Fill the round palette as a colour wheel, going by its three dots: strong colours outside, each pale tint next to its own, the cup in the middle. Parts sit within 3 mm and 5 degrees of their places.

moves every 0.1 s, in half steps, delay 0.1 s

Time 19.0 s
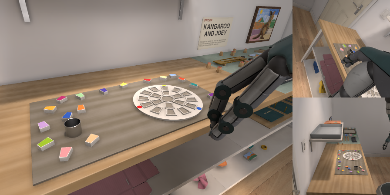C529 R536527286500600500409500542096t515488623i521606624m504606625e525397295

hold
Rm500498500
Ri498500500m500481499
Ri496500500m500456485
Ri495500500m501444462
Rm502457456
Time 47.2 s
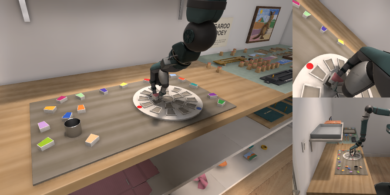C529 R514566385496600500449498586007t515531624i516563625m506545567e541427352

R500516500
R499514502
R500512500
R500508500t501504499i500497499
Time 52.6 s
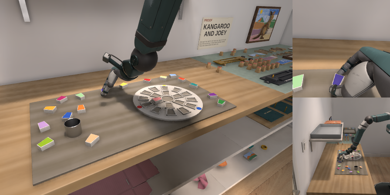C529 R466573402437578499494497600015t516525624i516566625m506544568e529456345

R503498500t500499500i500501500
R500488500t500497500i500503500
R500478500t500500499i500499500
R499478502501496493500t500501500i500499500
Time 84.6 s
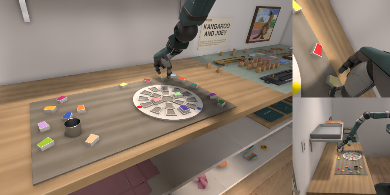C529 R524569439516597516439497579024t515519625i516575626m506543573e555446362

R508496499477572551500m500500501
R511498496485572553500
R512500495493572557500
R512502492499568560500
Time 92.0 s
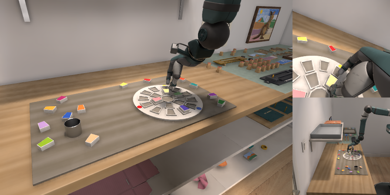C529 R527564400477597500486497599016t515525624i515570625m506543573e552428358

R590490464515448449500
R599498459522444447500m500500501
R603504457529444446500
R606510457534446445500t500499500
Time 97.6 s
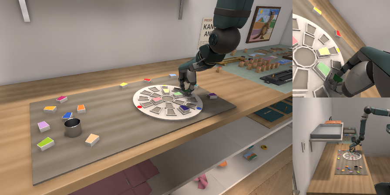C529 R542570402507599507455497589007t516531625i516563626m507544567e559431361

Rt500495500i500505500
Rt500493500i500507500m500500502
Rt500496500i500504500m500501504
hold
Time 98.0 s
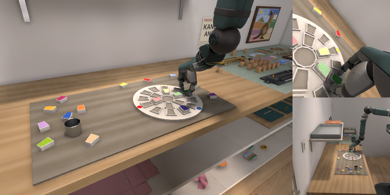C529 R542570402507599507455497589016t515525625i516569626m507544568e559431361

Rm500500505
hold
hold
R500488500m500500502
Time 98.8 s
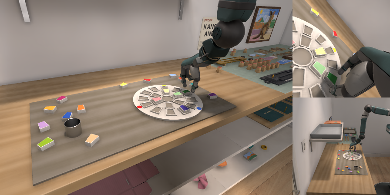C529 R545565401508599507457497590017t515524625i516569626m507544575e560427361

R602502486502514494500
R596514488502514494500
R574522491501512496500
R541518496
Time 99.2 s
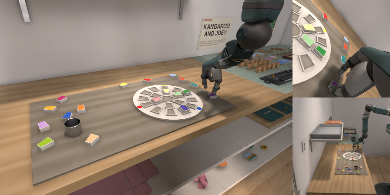C529 R564566398512599507465497594017t515524625i516569626m507544575e571426364

R517508499
hold
hold
hold
R500500500
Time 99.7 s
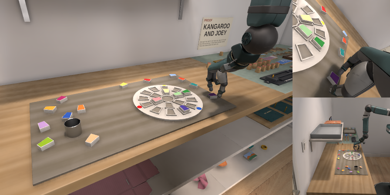C529 R568568398513599507467498594017t515524625i516569626m507544575e574428365

R498502506
R495506515
R494512516
R495518509
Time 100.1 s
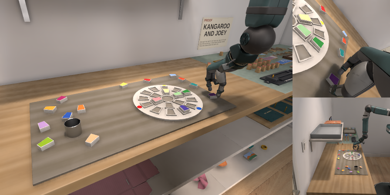C529 R567569400513599507467498594017t515524625i516569626m507544575e574428365

R499518502t500506500i500494500
R500512500
R500506500i500494500
Rt500505500i500494500
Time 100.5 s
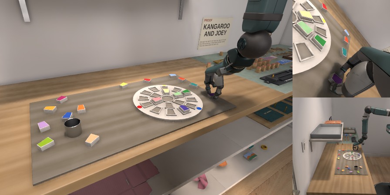C529 R567572400513599507467498594010t515529625i516565626m507544575e574432365

Rt500504500i500494500
Rt500501499i500497499
R502502501499508507500t500505498i500494498m500500498
R504502501497524516500i501495498m500500497
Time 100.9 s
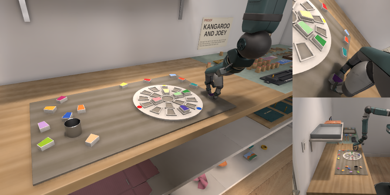C529 R567572400513599507467498594008t515530625i515562626m507544575e574432366

R507500501495542530500t500507498i501494498
R508500499495560543500m500500497
R510502498498570554500t501506499m500500497
R511504496507572559500m500500497
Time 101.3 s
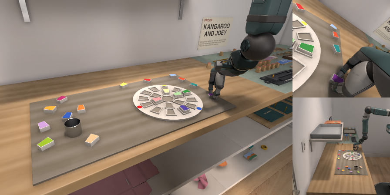C529 R567572400489599503501497600007t515531624i516561625m507544571e576433366

R508508494517570563500
R509510489526566568500m500500497
R509510489530556563500
R508510491531540553500
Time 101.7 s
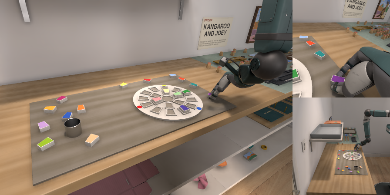C529 R567573400453583530550497586007t515531624i516561625m507544568e579442367

R505508494525524535500t500503499i500497499
R503502497514510517500t499500500i500501500m500500501
R500494500t500498500i500502500
R500482500t500496500i500504500
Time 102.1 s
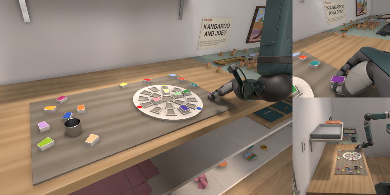C529 R568573400443567548563498577008t515530624i515562625m507544567e579454367

R500478500497498495500t500498500i500501500m500500501
R500486503492494488500t500495500i500506500m500500502
R499492504484484476500t500492500i500510500m500499503
R498492506475472462500m499499504
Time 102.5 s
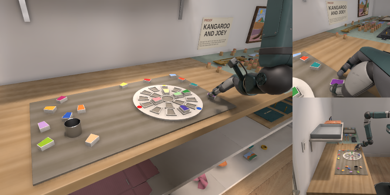C529 R568570400446572544561497579014t515526624i516566625m507544569e580449368

R495490506471458448500
R495490506472444438500m500500503
R493490505477432435500
R492492503485426434500m500500502
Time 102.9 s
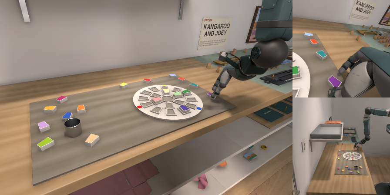C529 R568569400469594513530496595024t515520624i516574625m506543573e579435367

R492494501496420438500
R493496496506418439500
R494498492516420439500
R494500489524422442500
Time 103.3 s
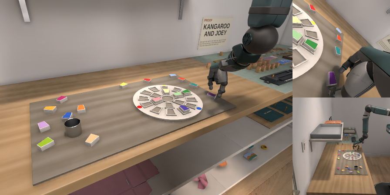C529 R568568399510599507471496596024t515519624i516574625m506543574e576428365

R495502488529430446500
R496504489534442452500
R498504490531458464500
R498504493523474477500
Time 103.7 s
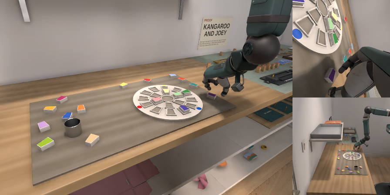C529 R568568398536585538430497571024t515519624i516574625m506543574e572432365

R500504497513486488500
R501502498
hold
R500500500500500500500
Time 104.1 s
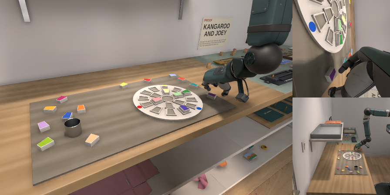C529 R568568398539578549424498565024t515519624i516574625m506543574e570437366

hold
R495502503504496498500
R484508510507492495500
R482514511508490494500
R489518506
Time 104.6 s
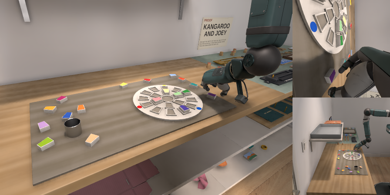C529 R567569399538577552422497562024t515519624i516574625m506543574e569439366

R497518500t500505500i499495500
R500510500
R500506500t500505500i500495500
Rt500504500i500495500
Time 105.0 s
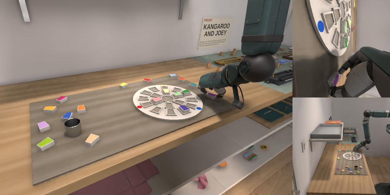C529 R566572400538575554420497560019t515523624i515571625m506543574e568443366

Rt500504500i500495500
R500500500t500504500i500495500
R500500500493506505500t500502499i500497499
R500498503481516515500t500505499i501495499m500500497
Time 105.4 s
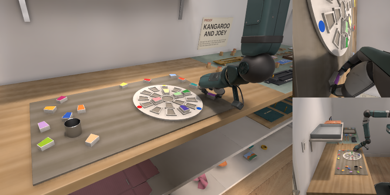C529 R566572400538575554420497560015t515526625i515568626m506543574e568443366

R502496507468534531500
R505494512459554547500t501507499i501494499m500500497
R506496511460568555500t501506499m500500497
R509498508466576558500m500500497
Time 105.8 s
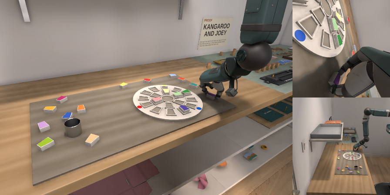C529 R566572400530591529437496578014t515526624i515567626m506543572e571436366

R509500505476578558500
R510500504486580559500m500500497
R510502501496580560500
R513504498504578562500
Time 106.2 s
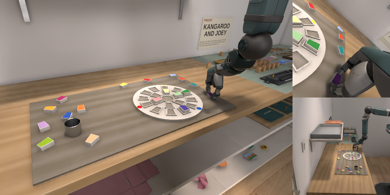C529 R566572400497600503490497599014t515526624i515567626m506543568e575433366

R510504495511566555500
R508504494511546542500
R505504497509528526500t500503499i500497499
R503500500505512512500t499500500i500499500
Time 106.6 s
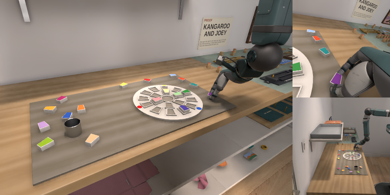C529 R567573400463591517537497593014t515526624i515567626m506543567e578438367

R500494500t500498500i500502500
R500482500t500496500i500504500
R501476493t500498500i500502500
R500478482t500496500i500504500m500500501
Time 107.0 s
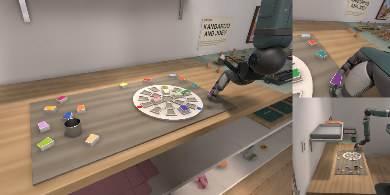C529 R567571400459589521542498591017t515524624i515569626m506543567e578438367

R499486480t500496500i500504500m500500504
Rm500500505
Rm500500505
Rm500500504
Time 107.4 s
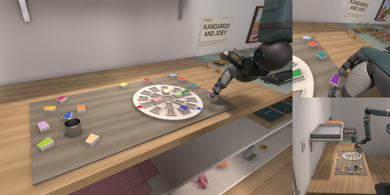C529 R567568397459589521542498591023t515520624i515574626m506543570e578435367

hold
R500502506502500501500
R500508516502502504500
R500514518502504504500
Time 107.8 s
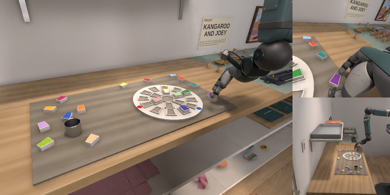C529 R567568398459589522542497591024t515519624i515574626m506543574e578436367

R499518510
R500518503t501505500i500494500
R500512500
Rt501505500i500494500
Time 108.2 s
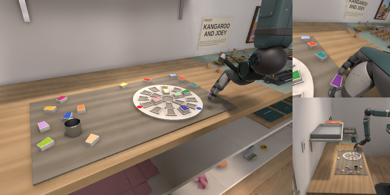C529 R566571400458588523544497590023t515520624i515574626m506543574e578439367

R500502500t500504500i500494500
Rt500504500i500494500
Rt500501500i500496500
Rt500503499i500496498
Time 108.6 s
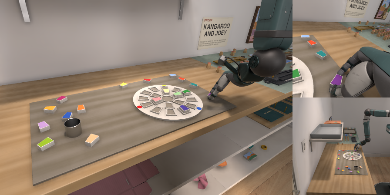C529 R567572400458588523544497590015t515525625i515567626m506543574e578440367

Rt500505499i501495498m500500497
Rt500507498i501493498
Rt500507499m500500497
R500492500i500494499m500500497
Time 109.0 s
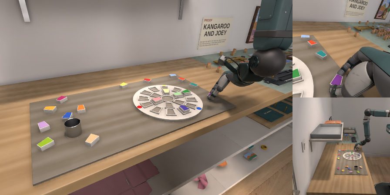C529 R567572400458588523544497590015t515525624i516566625m506543572e578440367

R500476500m500500497
R492464493500498500500
R478460483500494500500m500500497
R449466464501486498500
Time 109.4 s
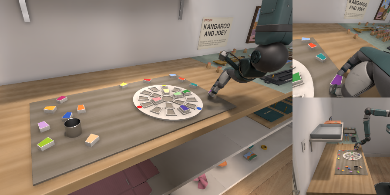C529 R566568400458588523543497590014t515525624i515566625m507543569e578436367

R419472443501476498500
R397482426503470500500
R386490417503466500500
R386498417503464500500
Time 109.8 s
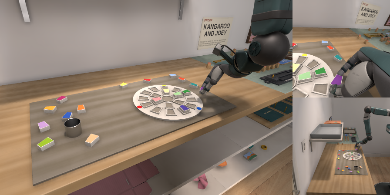C529 R552562389456588517529496596014t515525624i515566625m507543566e566431364

R388504419502464501500
R403514432502470501500
R430524450502478501500
R458524472502486501500
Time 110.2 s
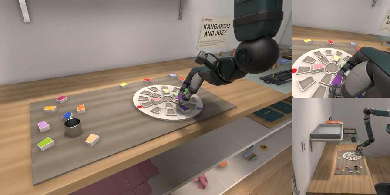C529 R530563373453588508505494600014t515525624i515566625m507543566e547434357

R481514486
hold
hold
hold
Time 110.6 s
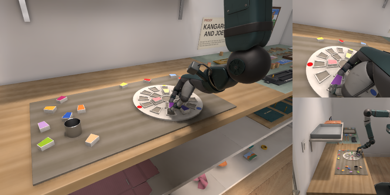C529 R525566369452587505499494600014t515525624i515566625m507543566e543437355

R499506502
R497512503498498499500
R497514503
R500514503
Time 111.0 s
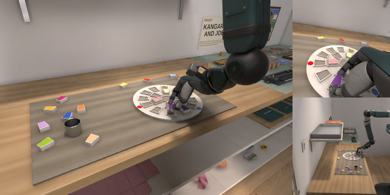C529 R524567369452588505499494600014t515525624i515566625m507543566e542438355

R502512501500500500500
R502508501t500505499i501495499m500501500
R500504500t500502500i500498500m500501500
Rt500499500i500501500m500499500
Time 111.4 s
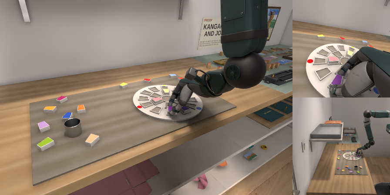C529 R524569369452588505499494600015t515525624i515566626m507544566e542440355

Rt500497500i500503500m500499500
Rt500496500i500504500
hold
Rt500499500i500503500m500500502
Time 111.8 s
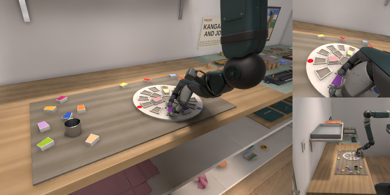C529 R524570369452588504499494600019t515522625i515570626m507543566e542441355

Rm500500505
Rm500500506
Rm500501505
Rm500500502
Rm500501502
